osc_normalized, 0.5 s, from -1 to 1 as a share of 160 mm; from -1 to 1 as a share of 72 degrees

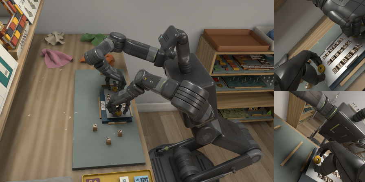R 434 -99 70, 0 0 -100, -100 0 0, 34, tips 15 22 124, 24 71 125, 7 72 125, -10 40 66, -22 39 60. L 436 89 71, -1 0 -100, -97 23 1, 34, tips 15 -22 124, 24 -72 125, 6 -71 125, -10 -40 66, -21 -39 60. Base. Camera 593 1049 894, -19 -79 -58, -98 18 8

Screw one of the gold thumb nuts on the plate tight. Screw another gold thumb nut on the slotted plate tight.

[-0.003, 0.001, -0.010, -0.003, 0.002, 0.303, 0.29, 0.000, 0.000, 0.000, 0.000, 0.000, 0.000, 0.000, 0.000, 0.000, 0.000, 0.000, 0.000, 0.000, 0.000, 0.000, 0.002, 0.003, -0.012, -0.001, -0.007, 0.224, 0.29, 0.000, 0.000, 0.000, 0.000, 0.000, 0.000, 0.000, 0.000, 0.000, 0.000, 0.000, 0.000, 0.000, 0.000, 0.000, 0.000, 0.000, 0.000]
